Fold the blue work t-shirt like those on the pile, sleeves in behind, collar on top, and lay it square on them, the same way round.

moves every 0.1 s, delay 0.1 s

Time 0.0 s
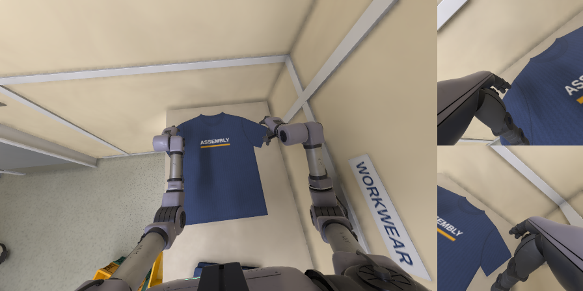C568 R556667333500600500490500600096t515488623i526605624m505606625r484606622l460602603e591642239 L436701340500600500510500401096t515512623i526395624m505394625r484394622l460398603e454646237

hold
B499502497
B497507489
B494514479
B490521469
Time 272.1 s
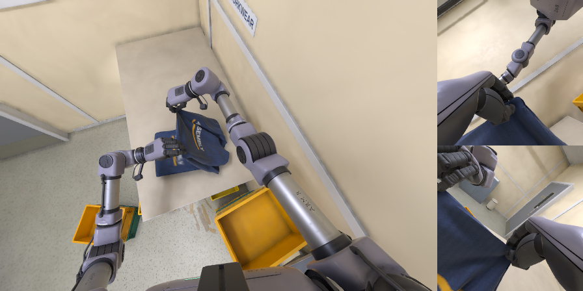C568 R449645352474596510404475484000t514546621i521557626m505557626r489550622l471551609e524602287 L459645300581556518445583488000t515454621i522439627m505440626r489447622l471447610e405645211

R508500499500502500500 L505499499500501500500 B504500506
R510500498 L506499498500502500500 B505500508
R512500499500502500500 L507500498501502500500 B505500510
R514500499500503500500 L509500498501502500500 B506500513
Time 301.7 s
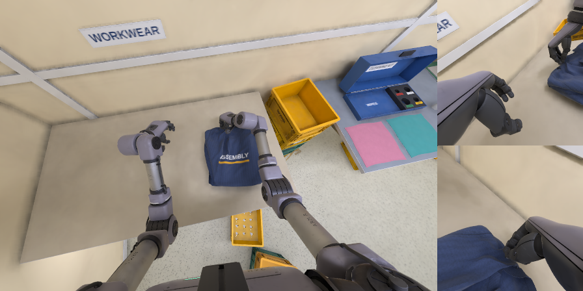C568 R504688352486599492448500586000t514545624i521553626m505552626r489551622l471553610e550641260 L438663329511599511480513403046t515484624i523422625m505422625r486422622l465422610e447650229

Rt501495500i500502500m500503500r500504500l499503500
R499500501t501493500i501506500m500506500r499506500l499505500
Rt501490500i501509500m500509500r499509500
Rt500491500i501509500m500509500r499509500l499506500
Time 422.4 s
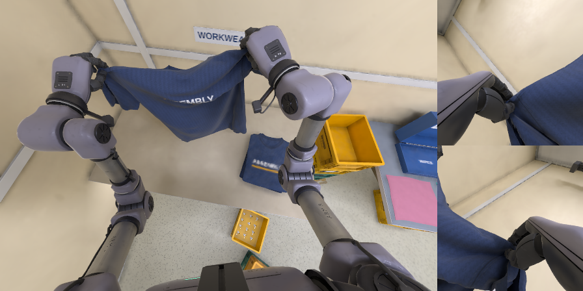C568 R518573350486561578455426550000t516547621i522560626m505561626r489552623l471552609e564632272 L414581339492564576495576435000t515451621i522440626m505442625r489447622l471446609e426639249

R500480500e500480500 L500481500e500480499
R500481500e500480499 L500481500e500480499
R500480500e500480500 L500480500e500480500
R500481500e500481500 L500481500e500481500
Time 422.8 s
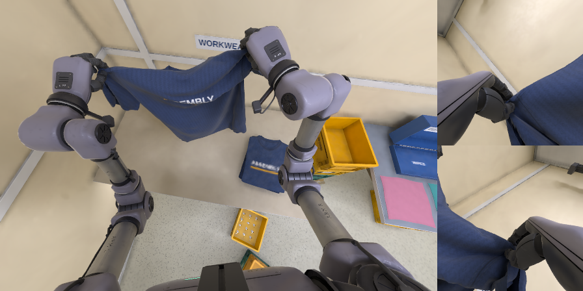C568 R518574350486561578455426550000t516547621i522560626m505561626r489552623l471552609e564632272 L414581339492564576495576435000t515451621i522440626m505442625r489447622l471446609e426640249

R500482500e501481499 L500482500e500481499
R500487500e501484495 L500487500e500484495
R500493500e501491496 L500493500e500490495
hold
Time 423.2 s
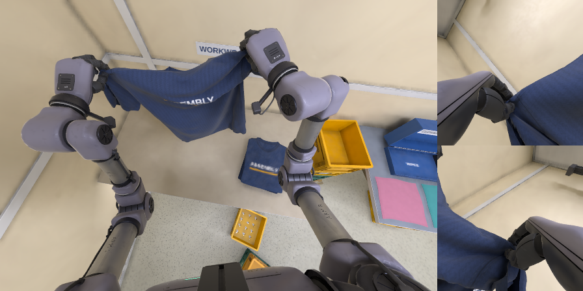C568 R518576350486561578455426550000t516547621i522560626m505561626r489552623l471552609e564633270 L414583339492564576494576435000t515451621i522440626m505442625r489447622l471446609e426640247

hold
hold
hold
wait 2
B497500494
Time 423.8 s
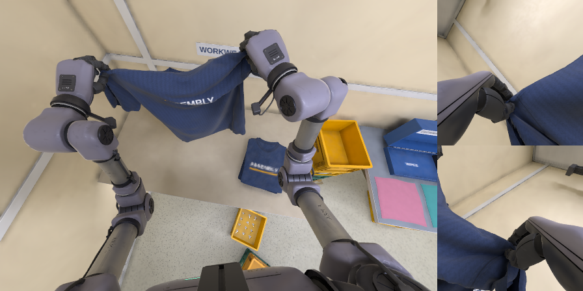C568 R518575350486561578455426550000t516547621i522560626m505561626r489552623l471552609e564632271 L414583339492564576494576435000t515451621i522440626m505442625r489447622l471446609e426639247

B489501480
B480503463
B472504449
B467504440
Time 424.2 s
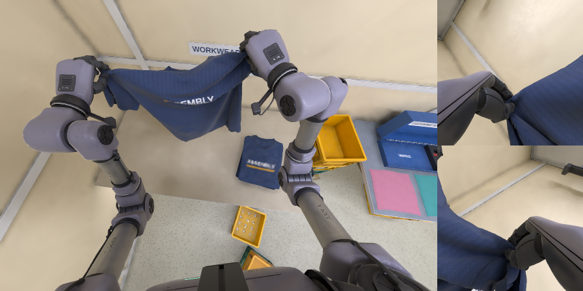C568 R518575350486561578455426550000t516547621i522560626m505561626r489552623l471552609e564632271 L414583339492564576494576435000t515451621i522440626m505442625r489447622l471446609e426639247

B467504439
B470504445
B477504457
B486502475
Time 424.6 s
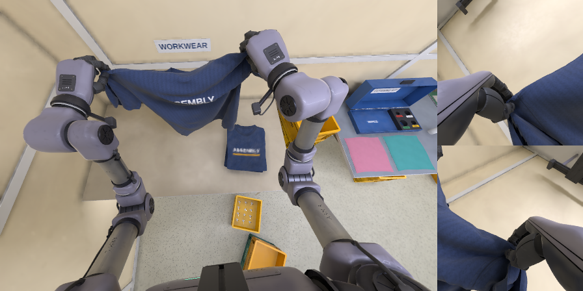C568 R518575350485561578455426550000t516547621i522560626m505561626r489552623l471552609e565632269 L415583339492564576495576435000t515451621i522439626m505442625r489447622l471446609e427639247

hold
hold
hold
hold
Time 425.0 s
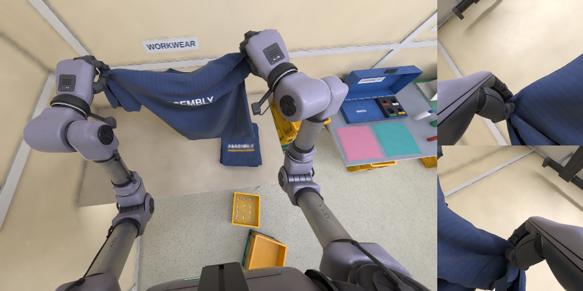C568 R518575350485561578455426550000t516547621i522560626m505561626r489552623l471552609e564633271 L414583339492564576495576435000t515451621i522439626m505442625r489447622l471446609e426639247

hold
hold
R500500500
hold
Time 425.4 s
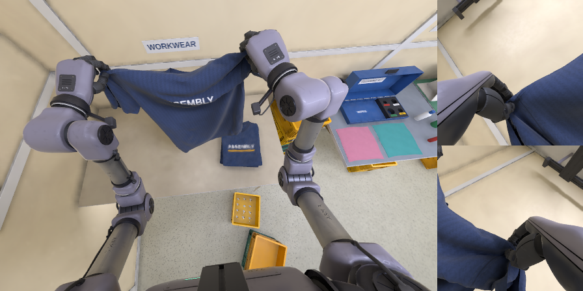C568 R518575350486561578455426550000t516547621i522560626m505561626r489552623l471552609e564633271 L414583339492564576495576435000t515451621i522439626m505442625r489447622l471446609e426639247

hold
hold
hold
hold
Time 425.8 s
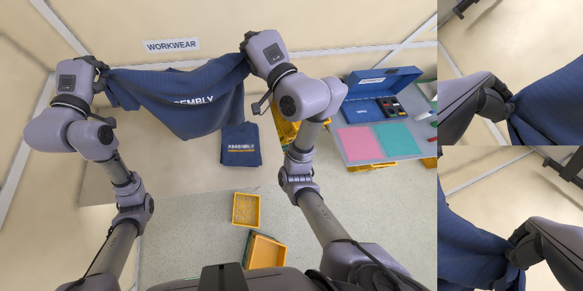C568 R518575350486561578455426550000t516547621i522560626m505561626r489552623l471552609e564633271 L414583339492564576495576435000t515451621i522439626m505442625r489447622l471446609e426639247

hold
hold
hold
hold
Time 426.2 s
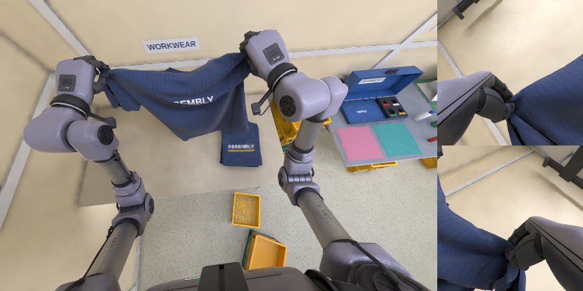C568 R518576350486561578455426550000t516547621i522560626m505561626r489552623l471552609e564633271 L414583339492564576495576435000t515451621i522440626m505442625r489447622l471446609e426639247

hold
R495500499t505530482i498475489m500484493
R490499499t504523488i498479491m500487494
R488499499t502516493i499483494m500489496
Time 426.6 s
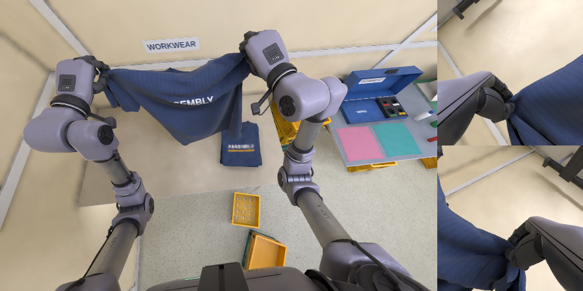C568 R517576350486561578455426550000t516547621i522560626m505561627r489552623l471552609e562633270 L415583339492564576495576435000t515451621i522440626m505442625r489447622l471446609e426639247

R489503499t501509497i499487495m500491496
R489520498t501505499i499489497m500492497
R490539499t500503499i499491497m500493497
R493560499t500502500i499492498
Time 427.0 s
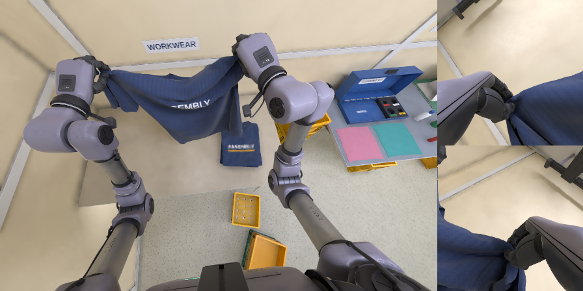C568 R512579349486561578455426550000t515545622i522560626m505560627r489552623l471552609e554636267 L414583339492564576495576435000t515451621i522440626m505442625r489447622l471446609e426640247

R498559499t500502500i499494498m500495498l500499500
R500492500t500501500r500499499
R500422501r500499499
R501427501t500503499r500499500
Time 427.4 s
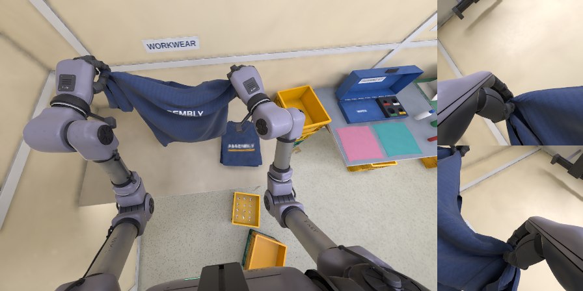C569 R510594349486561578455426550002t515540624i521557626m505557626r489551622l471552609e552644256 L414583339492565576495576435000t515451621i522440626m505442625r489447622l471446609e426639247

R501486499
R500552499t500503499i500497499
R500583500m500498499
R500520499t500502499
